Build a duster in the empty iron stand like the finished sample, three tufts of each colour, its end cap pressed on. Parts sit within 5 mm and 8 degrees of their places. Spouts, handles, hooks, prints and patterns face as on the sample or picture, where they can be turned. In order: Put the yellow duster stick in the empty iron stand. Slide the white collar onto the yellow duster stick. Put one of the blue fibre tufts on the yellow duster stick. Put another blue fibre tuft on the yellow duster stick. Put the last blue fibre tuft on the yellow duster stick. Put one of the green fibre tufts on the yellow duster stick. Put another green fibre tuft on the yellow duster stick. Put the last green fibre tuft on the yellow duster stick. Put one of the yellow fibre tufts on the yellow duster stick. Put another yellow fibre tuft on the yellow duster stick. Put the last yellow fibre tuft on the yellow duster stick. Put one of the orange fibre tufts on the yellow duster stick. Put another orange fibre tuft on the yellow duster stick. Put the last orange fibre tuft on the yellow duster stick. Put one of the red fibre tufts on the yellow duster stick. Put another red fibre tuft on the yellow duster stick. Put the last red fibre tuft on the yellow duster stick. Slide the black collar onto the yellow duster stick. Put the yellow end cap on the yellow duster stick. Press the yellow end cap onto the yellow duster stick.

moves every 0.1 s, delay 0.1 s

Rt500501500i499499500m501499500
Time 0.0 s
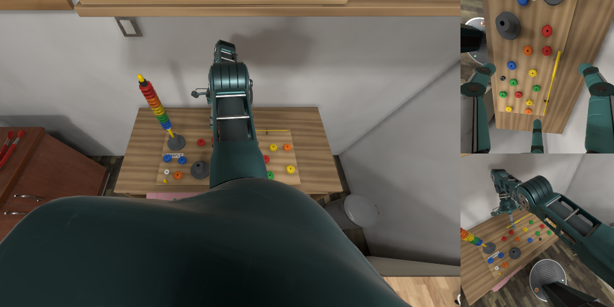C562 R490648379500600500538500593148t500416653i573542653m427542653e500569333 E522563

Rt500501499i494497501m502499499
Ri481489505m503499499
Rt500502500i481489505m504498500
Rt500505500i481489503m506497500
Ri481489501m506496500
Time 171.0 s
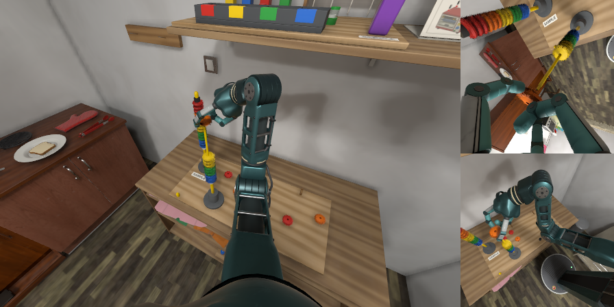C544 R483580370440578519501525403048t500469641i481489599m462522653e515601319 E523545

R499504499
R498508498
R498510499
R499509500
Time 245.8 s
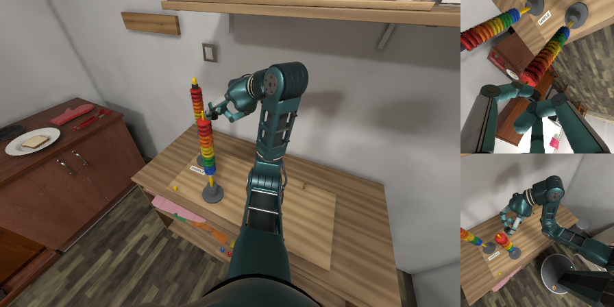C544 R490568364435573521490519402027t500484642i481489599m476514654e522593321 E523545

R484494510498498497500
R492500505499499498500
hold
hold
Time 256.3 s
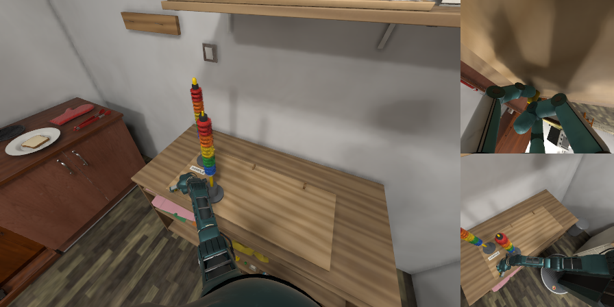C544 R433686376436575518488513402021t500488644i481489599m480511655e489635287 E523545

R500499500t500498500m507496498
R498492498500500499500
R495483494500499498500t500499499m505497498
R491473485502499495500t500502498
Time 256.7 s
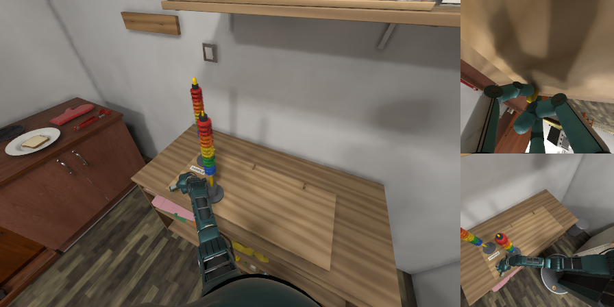C544 R432684375436575518488513402021t500484645i481489599m484509654e489636286 E523545

R490465479503500492500t500505497
R490455481504502491500
R493448488503504492500
R496445498502505494500t500503500
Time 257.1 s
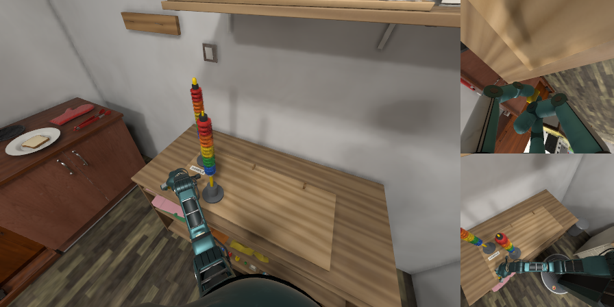C544 R429668369445581522488519403020t500485644i481489599m484510654e487639281 E523545

R498445506501505496500t500505499
R500445511499504498500t500507498
R501446512498502499500t500509496
R503446513498500499500
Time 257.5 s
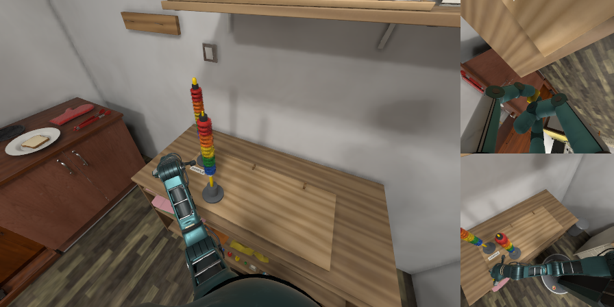C544 R429645371451583526483520404020t500487644i481489599m482510655e482634286 E523545

R504446513497499500500t500505497
R506446512497498500500
R509445510497497500500
R511445508497496500500
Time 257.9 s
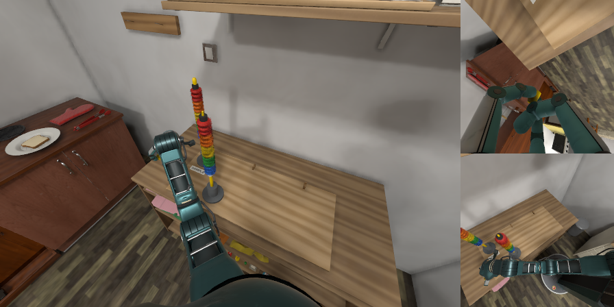C544 R430623376451584523484517403020t500489644i481489599m481511655e478622299 E523545

R514447507498495500500
R516447505499494500500
R519448503499494500500
R522449501499494500500
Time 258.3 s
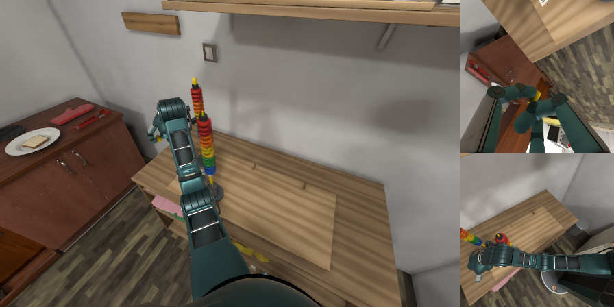C544 R436600378449585517492515401020t500489644i481489599m481511655e478608311 E523545

R525450499499494500500
R529452497499493501500
R532455495500494501500
R536459494500495502500
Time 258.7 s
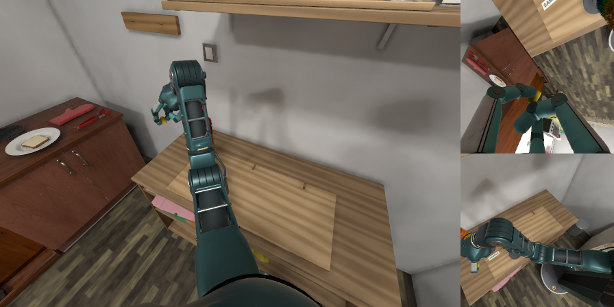C544 R447580377448584511501513401020t500489644i481489599m481511655e485592321 E523545

R540463493500495503500
R545469492500496504500
R549475491500498506500
R548485490499500508500
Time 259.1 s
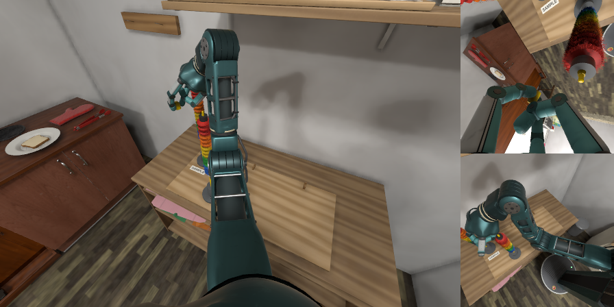C544 R465565374443582509506514401020t500489644i481489599m481511655e498582326 E523545

R544493490498501508500
R532500493499502507500
R520505496499502505500
R508505498
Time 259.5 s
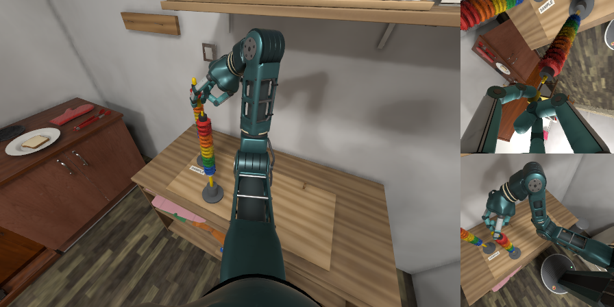C544 R480563370435575509502514401020t500489644i481489599m481511655e514583326 E523545

R502502499
hold
hold
R500501500501500500500
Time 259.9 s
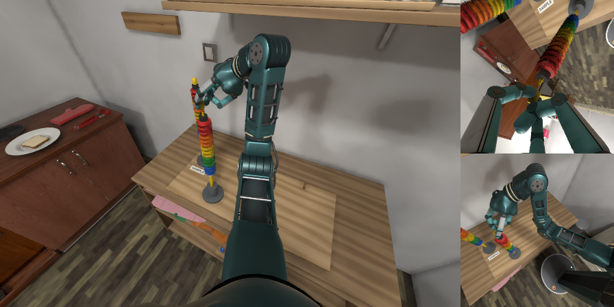C544 R482563370434575509502513401020t500489644i481489599m481511655e517585325 E523545

R500501501502500500500
R500502501503500500500
R500502501503500500500
R500502501503500500500
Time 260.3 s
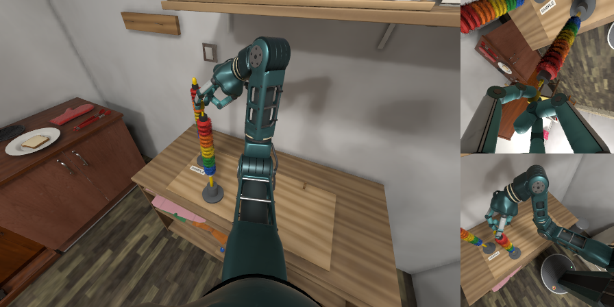C544 R482564370434574511502516401020t500489644i481489599m481511655e517586324 E523545

R500502500503500500500
R500501500
hold
hold
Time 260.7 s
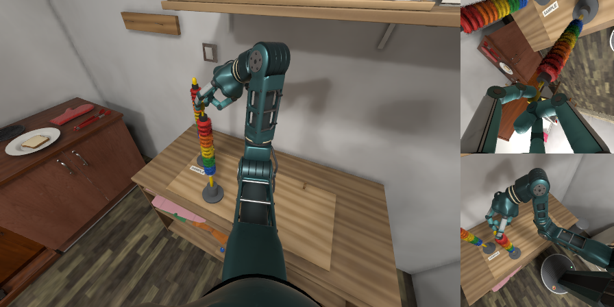C544 R482565370434574513502519402020t500489644i481489599m481511655e517588324 E523545

hold
R500500500499500499500
R500500500498500499500
R499500499497500499500
R499500499497500499500
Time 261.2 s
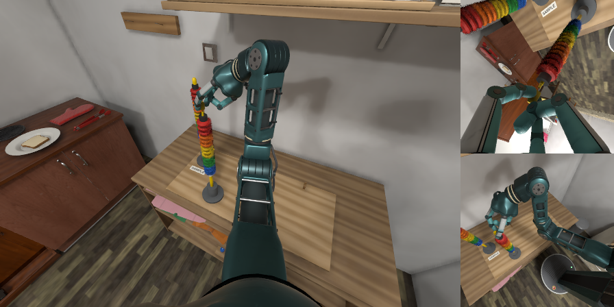C544 R482565370435575512502517402020t500489644i481489599m481511655e517587324 E523545

R500499500497500499500
R500499500497500500500
hold
hold
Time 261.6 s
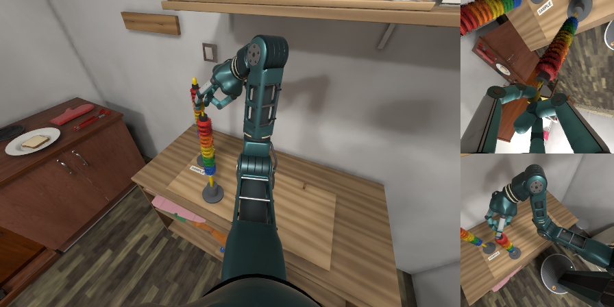C544 R482565370435576509502513401020t500489644i481489599m481511655e516585325 E523545

hold
R500503500
R501506501
R501506501
R500505500
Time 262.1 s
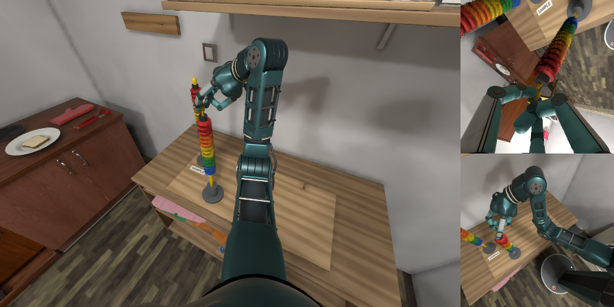C544 R482566370435576509502513401020t500489644i481489599m481511655e516586324 E523545

R500505500
R500505500
R500505500
R500504500
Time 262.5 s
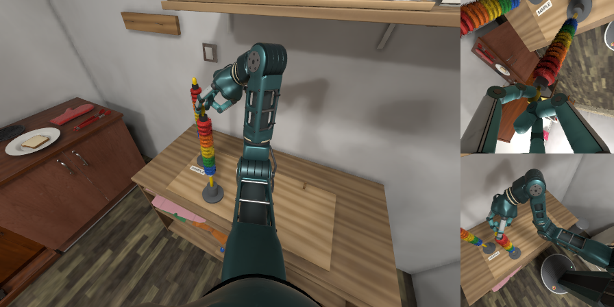C544 R482568370435576509502513401020t500489644i481489599m481511655e516588324 E523545

R500502500
hold
hold
Rt500495500m496502500
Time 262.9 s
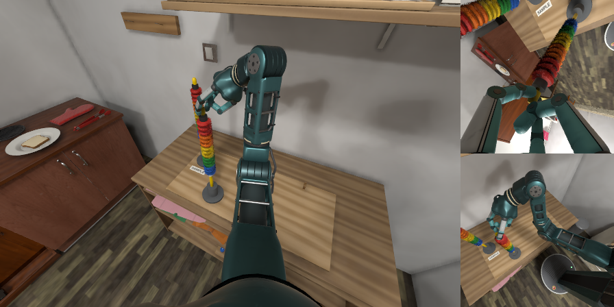C544 R482569370435576509502513401020t500489643i481489599m481511655e516589324 E523545

hold
Rt500495500m496502499
Rt500495500m496502499
Rt500494500m496502499
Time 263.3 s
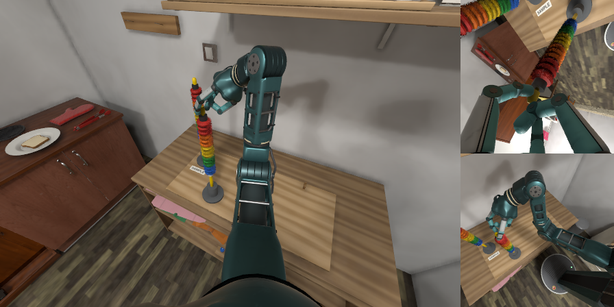C544 R482569370435576509502513401026t500484643i481489599m477513655e516589324 E523545

Rt500494501
Rt500493501m496502499
Rt500493501m496502499
Rt500493501
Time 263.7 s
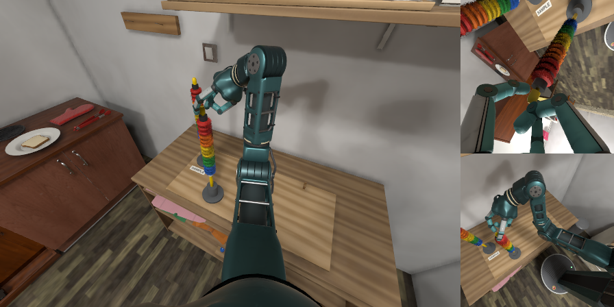C544 R482569370435576509502513401034t500476644i481489599m473515654e516589324 E523545

Rt500495501m497502499
Rt500497500
hold
R500499500
R500492500
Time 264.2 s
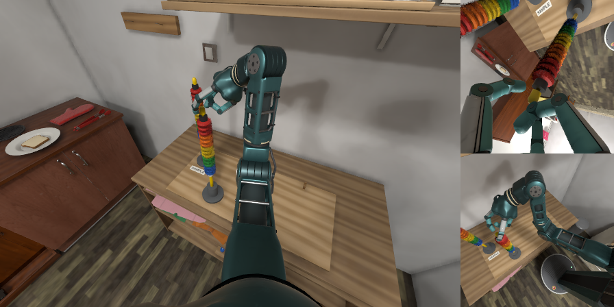C544 R482569370435576509502513401041t500470645i481489599m470517653e516589324 E523545

R500485499
R499481495
R497482491
R494489485
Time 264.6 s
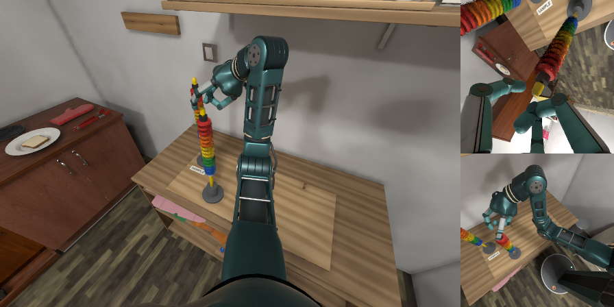C544 R482564370435576508502513401041t500470645i481489599m470518653e516585325 E523545

R493497481
R495505486
R497509494
R498511499
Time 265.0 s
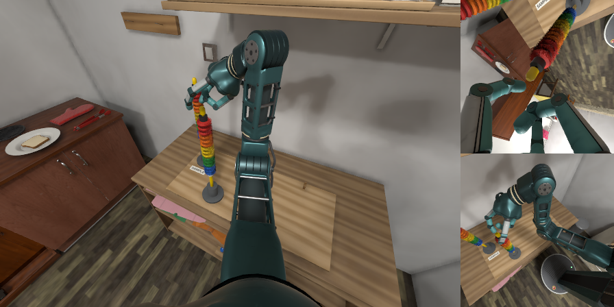C544 R479562363435576509502513401041t500470645i481489599m470518653e515585325 E523545

R498509501
R499509502t500501499
R498510503t500500499
R498512503t500499499
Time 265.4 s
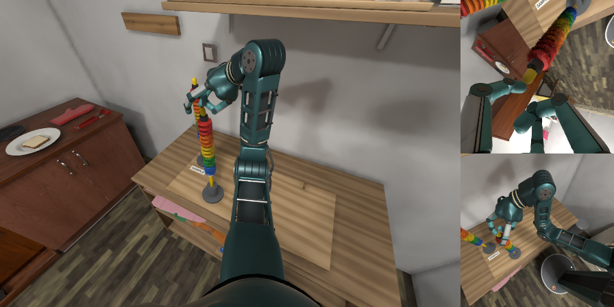C544 R478564364435575510502514401040t500472643i481489599m470518653e514588325 E523545

R498513503t500498499
R499512503t500497501
Rt500496503
Rt500498503
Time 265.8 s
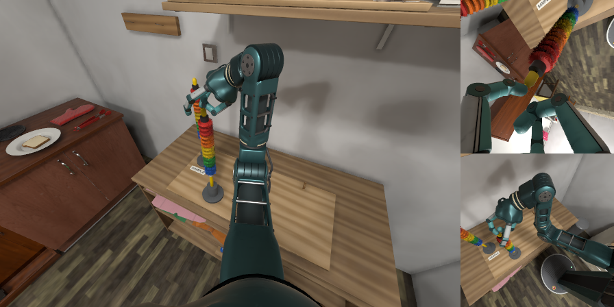C544 R478565364435575511502516401039t500474637i481489599m470518653e514589325 E523545

Rt500498503
hold
hold
R499503502
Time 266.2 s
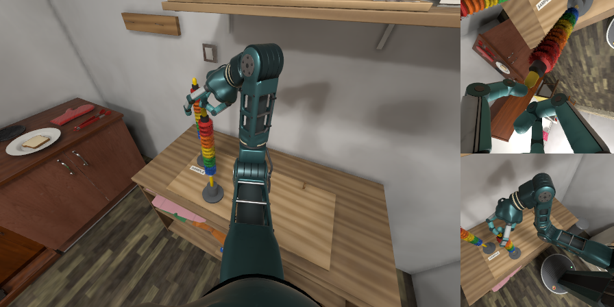C544 R478566364435575511502516401038t500474636i481489599m470518653e514589325 E523545

R499496502t500498503
R500493505
R503491508
R507494511
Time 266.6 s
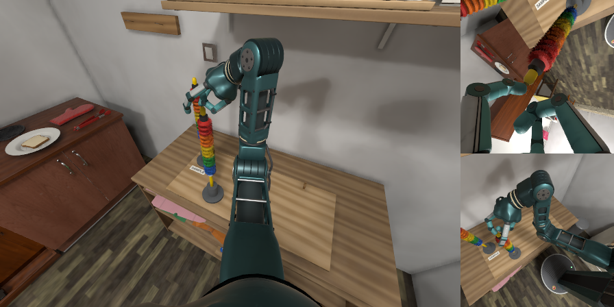C544 R478564364435576509502513401040t500472639i481489599m470518653e514586324 E523545

R509498513
R507507512500500500500
R504514508
R501517503
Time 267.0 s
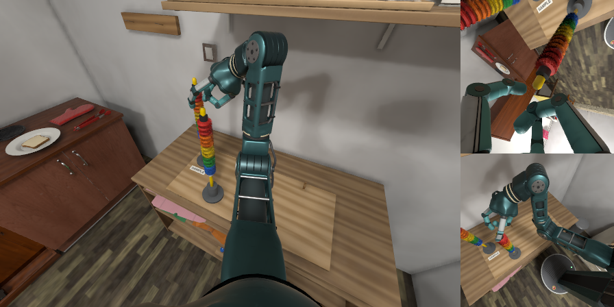C544 R481563369435576508502513401040t500472639i481489599m470518653e516584325 E523545

R500514500
R500508499
hold
R500501500
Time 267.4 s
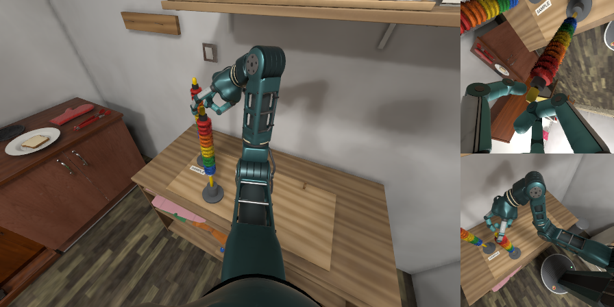C544 R481569370435576508502513401040t500472639i481489599m470518653e516589324 E523545

hold
hold
hold
hold
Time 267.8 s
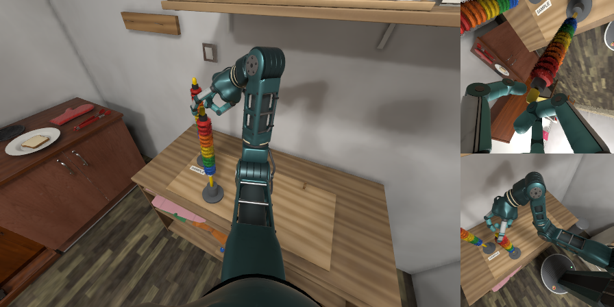C544 R481569370435576508502513401040t500472639i481489599m470518653e516589323 E523545

Rt500504503m505497501
Rt500503504m503498501
Rt500503504m504498501
Rt500504503m504498501
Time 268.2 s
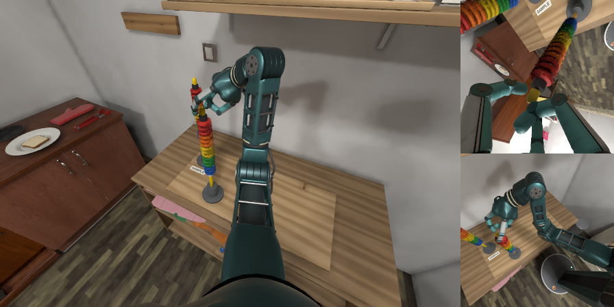C544 R481569370435576508502513401036t500475642i481489599m472516653e516589324 E523545

Rt500506502
Rt500507501m504498501
Rt500508500m504498501
Rt500507499m504498500
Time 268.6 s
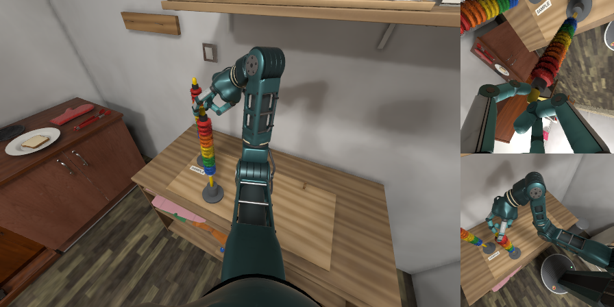C544 R481569370435576508502513401029t500480645i481489599m476514655e516589324 E523545

Rm505497500
Rt500501500m506497499
Rm506497499
Rm506496498
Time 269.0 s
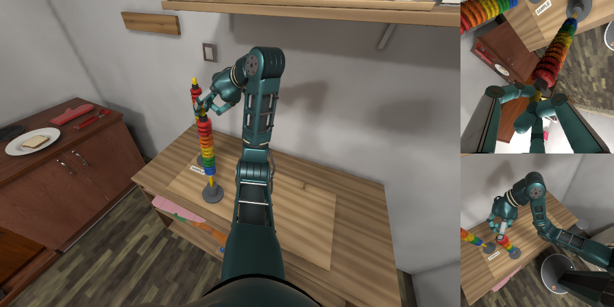C544 R481569370435576508502513401021t500487644i481489599m481511655e516589324 E523545

Rt500501499m507496498
hold
hold
R500496500t500502498
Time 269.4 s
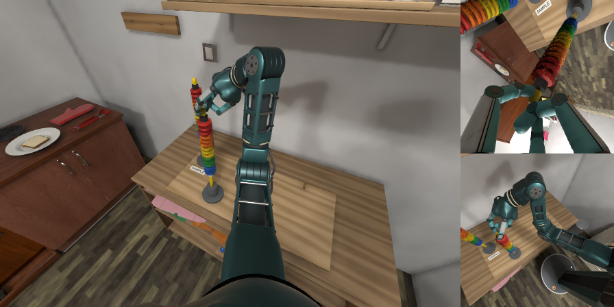C544 R481569370435576508502513401020t500486644i481489599m483510655e516589324 E523545

R500494500
R500494500
hold
hold
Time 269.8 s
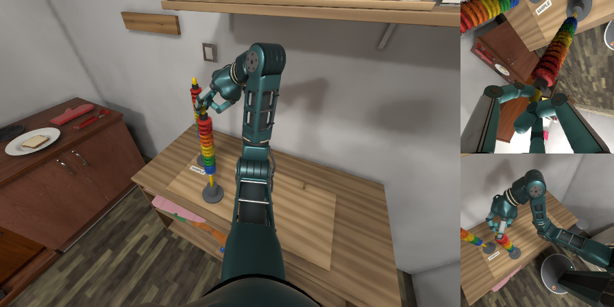C544 R481568370435576508502513401019t500486643i481489599m484509655e516588324 E523545

hold
R501503500
R501506500
hold
hold
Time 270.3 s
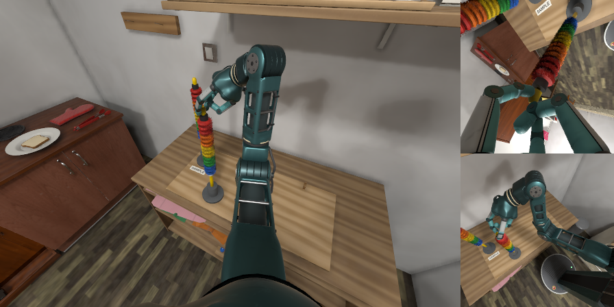C544 R481569370435576508502513401019t500486643i481489599m484509655e516589324 E523545

hold
Rt500494501m496502500
Rt500495500
Rt500495500
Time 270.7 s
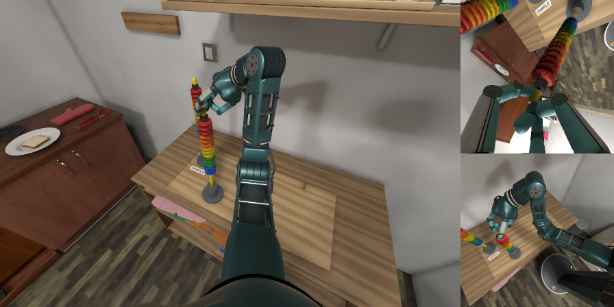C544 R481569370435576508502513401022t500484644i481489599m482510655e516589324 E523545

R500501500t500495500m496502500
Rt500494501m496502500
Rt500493501m496502499
Rt500493501m496502499
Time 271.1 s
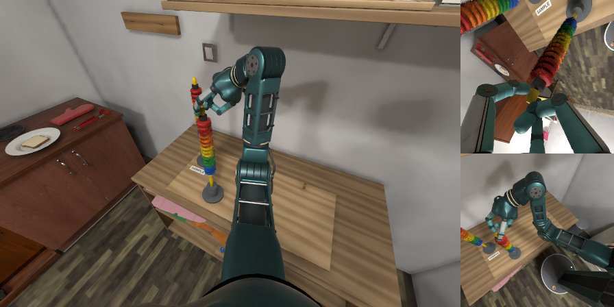C544 R481569370435576508502513401030t500477644i481489599m478513655e516589324 E523545

Rt500494501m496502499
hold
Rt500498500m496502499
Rm496502499
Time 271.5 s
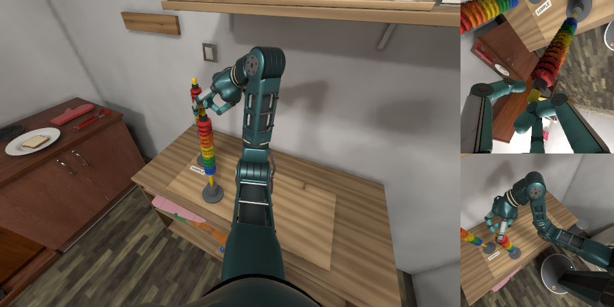C544 R481569370435576508502513401038t500470645i481489599m474515653e516589324 E523545

Rm496502500
Rm497502500
hold
hold
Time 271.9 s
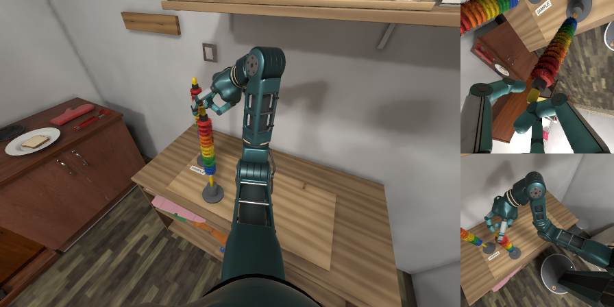C544 R481569370435576508502513401041t500470645i481489599m470517653e516589324 E523545

hold
hold
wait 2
R507500494
R514500487
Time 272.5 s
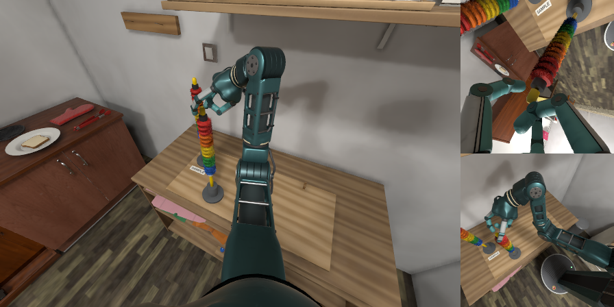C544 R481569370435576508502513401042t500470645i481489599m469518653e516589324 E523545

R523500480
R529499476
R526499479
R518500486
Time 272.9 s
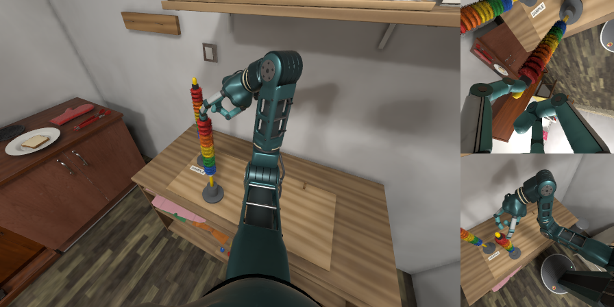C544 R490569362435576509502513401042t500470645i481489599m469518653e523591322 E523545

R509501494
hold
hold
hold
